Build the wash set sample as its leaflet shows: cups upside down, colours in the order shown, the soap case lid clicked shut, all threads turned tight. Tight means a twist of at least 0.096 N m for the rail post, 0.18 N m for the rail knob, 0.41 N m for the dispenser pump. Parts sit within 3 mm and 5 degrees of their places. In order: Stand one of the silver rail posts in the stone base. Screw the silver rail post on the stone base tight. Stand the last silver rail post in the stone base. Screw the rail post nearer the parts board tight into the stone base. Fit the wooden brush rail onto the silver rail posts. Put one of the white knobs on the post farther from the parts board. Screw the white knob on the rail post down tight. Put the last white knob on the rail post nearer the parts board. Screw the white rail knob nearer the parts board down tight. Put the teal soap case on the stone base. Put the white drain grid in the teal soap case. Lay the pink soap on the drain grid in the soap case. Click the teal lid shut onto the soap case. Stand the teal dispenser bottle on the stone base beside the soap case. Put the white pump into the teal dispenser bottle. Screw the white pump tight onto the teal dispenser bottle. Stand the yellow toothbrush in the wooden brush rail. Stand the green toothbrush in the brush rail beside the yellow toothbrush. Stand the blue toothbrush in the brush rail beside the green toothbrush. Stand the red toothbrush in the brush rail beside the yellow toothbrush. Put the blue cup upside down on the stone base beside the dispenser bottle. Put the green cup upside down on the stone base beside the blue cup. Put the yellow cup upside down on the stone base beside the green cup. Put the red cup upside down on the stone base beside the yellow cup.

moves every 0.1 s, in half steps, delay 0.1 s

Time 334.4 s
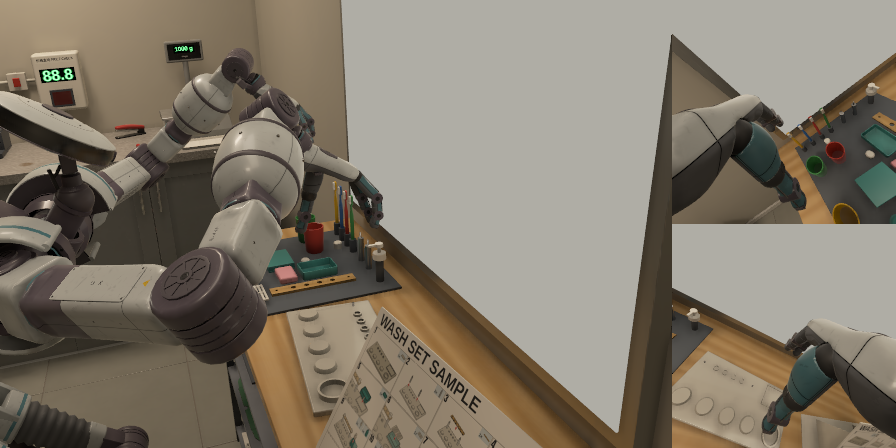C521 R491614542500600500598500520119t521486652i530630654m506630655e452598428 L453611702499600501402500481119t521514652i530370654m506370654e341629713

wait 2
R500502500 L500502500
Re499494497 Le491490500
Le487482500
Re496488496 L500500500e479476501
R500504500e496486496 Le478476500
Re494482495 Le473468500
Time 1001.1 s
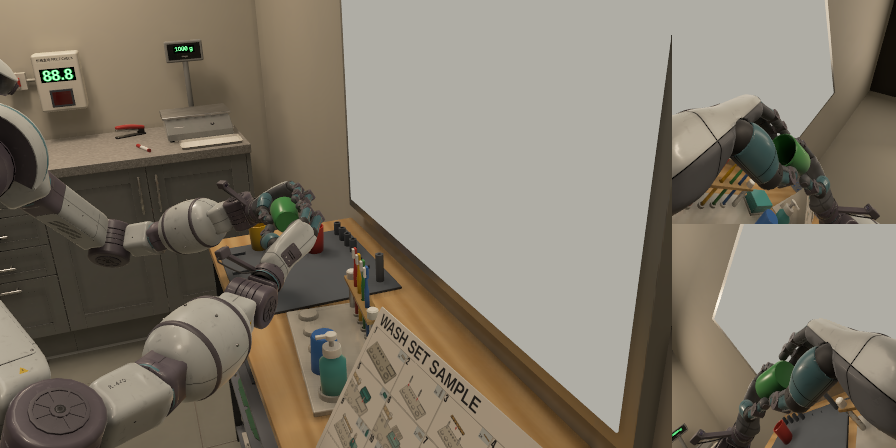C521 R464622566483499598589458515057t522518654i534598655m509593654e402632408 L460623583517500401411542484052t522480653i534408655m509408654e325670663

Rt500504500i500494500m500495500
Rt500504500i500493500m501500500
Rt499500500i500493500m500501500
Rt500501500i500498500m500499500
Rt500506499i499497499m499495499
Rt501513498i499494498m500493498
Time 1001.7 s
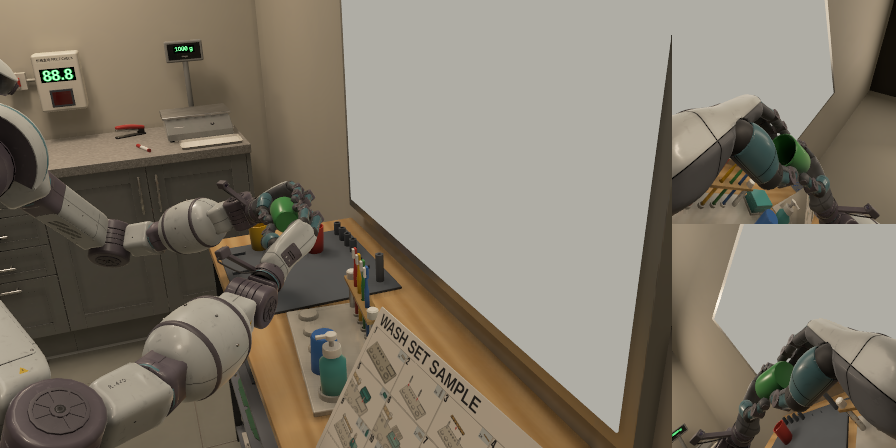C521 R464622566483499598589458515050t522520654i534590655m509591655e402632408 L460623583517500401411542485052t522480653i534408655m509408654e325670663

Rt501516497i499492498m500493498
Rm500493498
Rt501515498i499491499m500492498
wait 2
Lt501493499i499504499m500503499
Lt501500500i500500501m500501500
Lt500501500i500499500m500499500
Li500499500
Li500499500m500499500
Lt500501500i500498500m500498500
Lt500504500i500495500m500495500
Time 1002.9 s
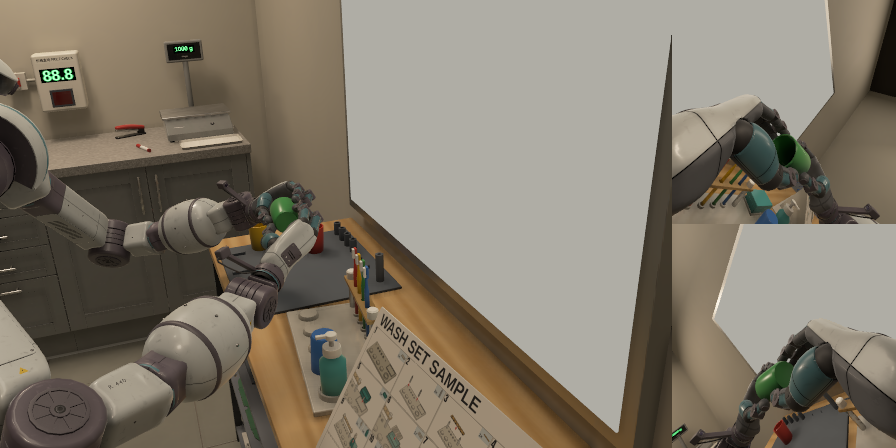C521 R464622566483499598589458515047t522522653i534589655m509589654e402632408 L460623583517500401411542484057t522483653i534406655m509406654e325670663

Lt500508500i500490500m500490500
Lt500510500i500489500m500489500
Lt500506500m500492500
Lt500501500
hold
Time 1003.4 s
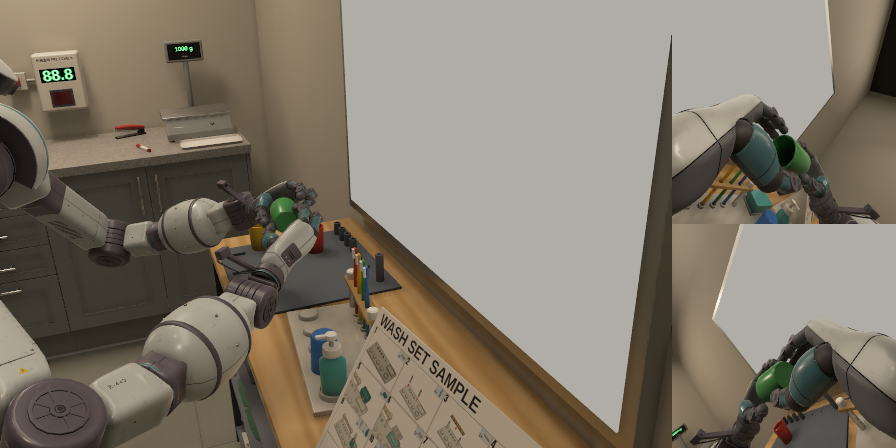C521 R464622566483499598589458516047t522522653i534589655m509589654e402632408 L460623583517500401411542484079t521492653i534394655m509393654e325670663

R501500494 L499500506
R503500486 L497500514
R505504473498500499500 L494502528
R508508464493500496500 L491502543501500498500
R512512465488500493500 L487508559505504491500e480506499
R511516479486500492500 L479518573511508483500
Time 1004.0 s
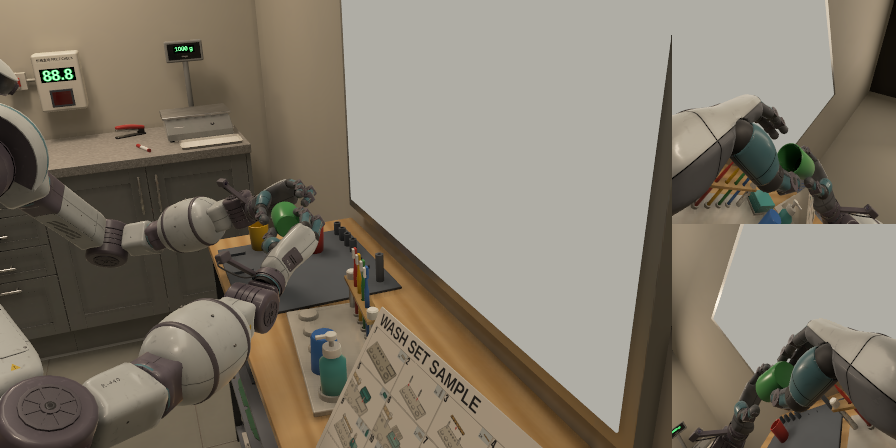C521 R465623561483502599589457516047t522522653i534589655m509589654e401627404 L459623589517500402411543484078t521491653i534393655m509393654e322670664

R511522488482500491500 L476528578514510478500
R511526492478498490500 L477534574519512474500
R515528490474498489500 L475532568522512471500
R516536486468500488500 L475532568524514472500e510492507
R516538488464500487500 L472534569525514475500e509482521
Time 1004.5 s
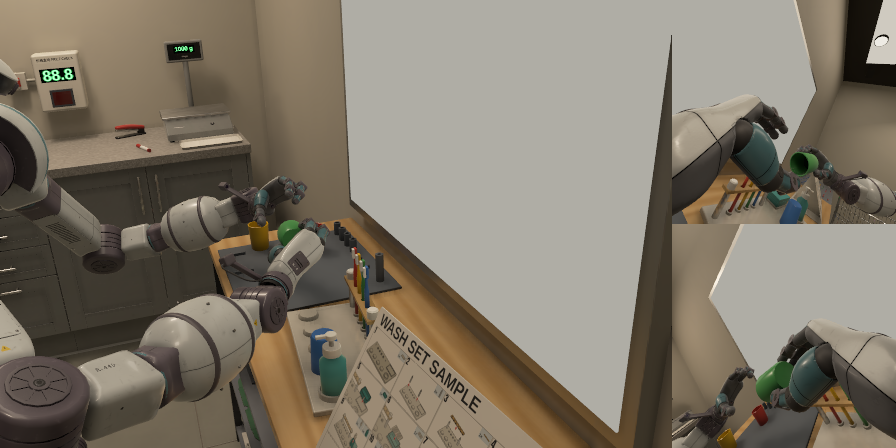C521 R469630557483521596585453525047t522522653i534589655m509589654e403618401 L452631608511512401421562499078t521491653i534393655m509393654e320673661

R515538490464500487500 L471532571528512477500e506474528
R515538490463500489500 L471532571533508481500e496466537
R515536490460502494500 L470530568536504488500e484458546
R512532490462502498500 L472524557536500496500e475454550
R506526492467502503500 L476516541534496504500e466452552
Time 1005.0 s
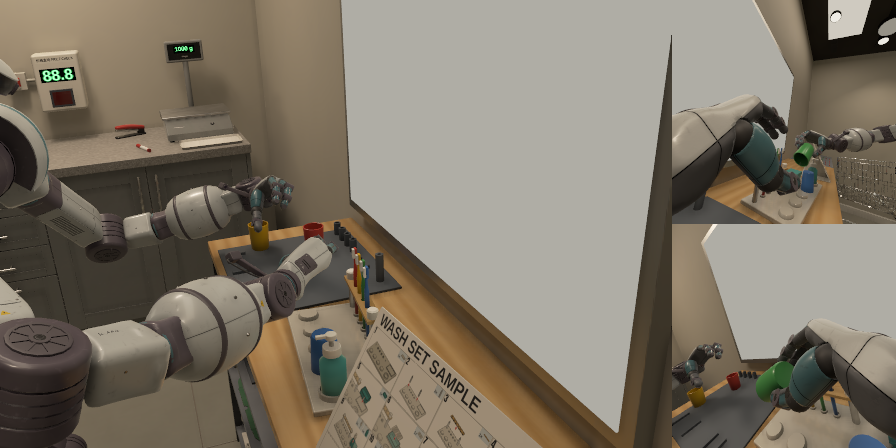C521 R473642553488553584581456540047t522522653i534589655m509589654e407603400 L444641627508537407435572524078t521491653i534393655m509393654e319666669

R505518496472504506500 L483510527529492509500e464452546
R504512497478504507500 L489504517521490511500e468456539
R501512498478506507500 L490502515520488513500
R504514497472508506500 L490504524525486513500
R504514497466508504500 L489504537529486513500
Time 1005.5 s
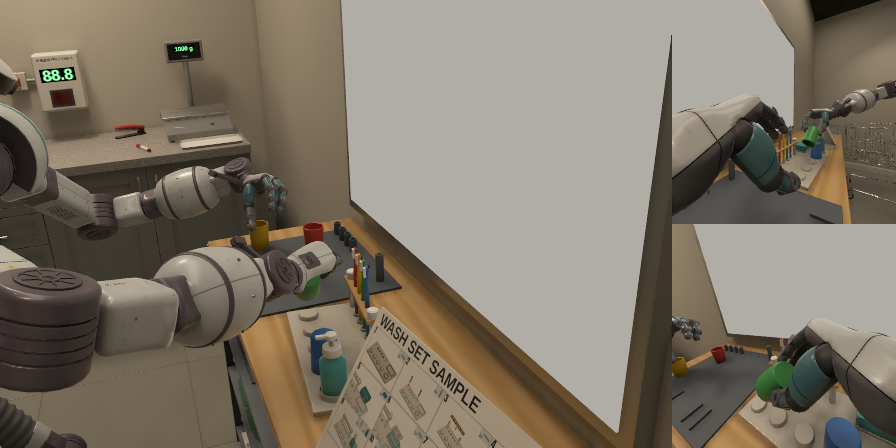C521 R475648551487571569584471545047t522522653i534589655m509589654e412588403 L440645635509560420427559535078t521491653i534393655m509393654e310654681

R504514497463506501500 L487508550531486514500
R504516497460506499500 L485514562534488513500
R505516498459506496500 L485516571535490512500
R505514498460506494500 L485516578536490510500e475422539
R505514498461504493500 L484520585536492510500e477422535
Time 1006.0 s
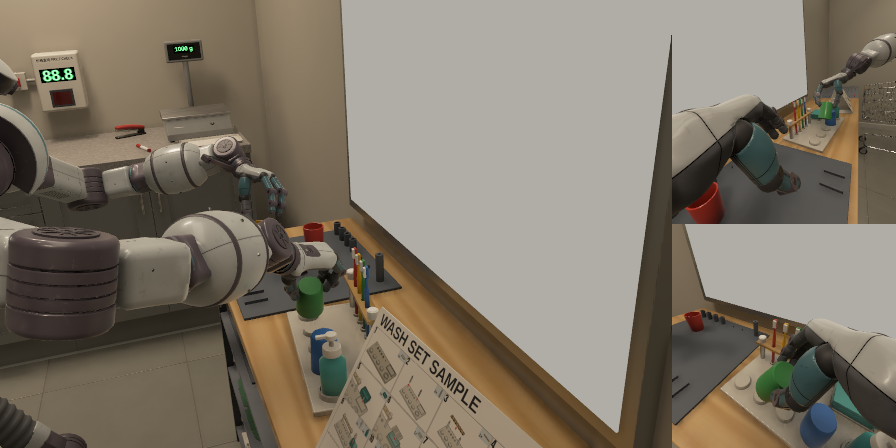C521 R476654549491590543588487546047t522522653i534589655m509589654e418577411 L436649650509581442417538541078t521491653i534393655m509393654e302635693

R507514499461504493500e531458553 L483520591538492509500
R507512499461504493500e531458557 L485522596539494507500
R506518501465504493500e529470556 L486524599536496508500
R506524501472502492500e525480552 L486524599535496507500
R503532499480500494500 L487522593533496506500
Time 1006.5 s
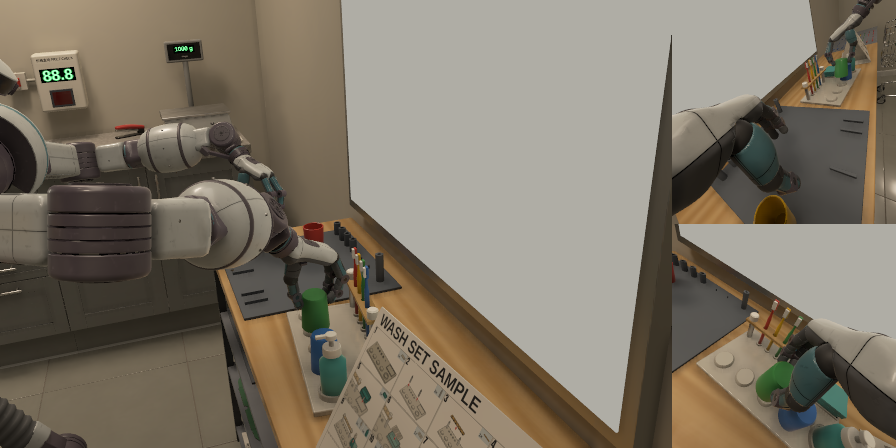C521 R478658547498599510589497545047t522522653i534589655m509589654e425568424 L432656677504596473412516545078t521491653i534393655m509393654e297617700

R502534501488500496500 L487520584531498505500
R498532499 L490520565525498504500
R500512500 L495510547519498503500
R500500500500500500500 L495506527511500501500
L496504512
